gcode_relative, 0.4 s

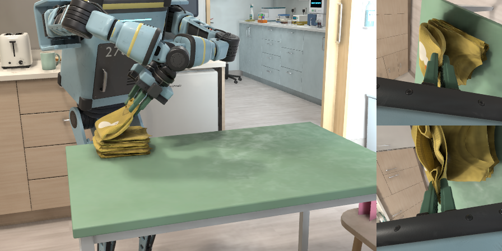R 483 -215 143, -43 -51 -74, 30 70 -65, 7. L 382 -170 141, -6 -65 -76, 29 72 -63, 6. Base. Camera 1691 -952 469, -76 59 -26, 62 78 -2

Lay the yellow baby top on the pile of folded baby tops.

T1 G91 G1 X1.2 Y3.7 Z-5.8 A-0.2 B0.0 C0.0 S6.2
T2 G91 G1 X1.7 Y4.1 Z-5.6 A-0.6 B0.2 C-0.1 S6.2
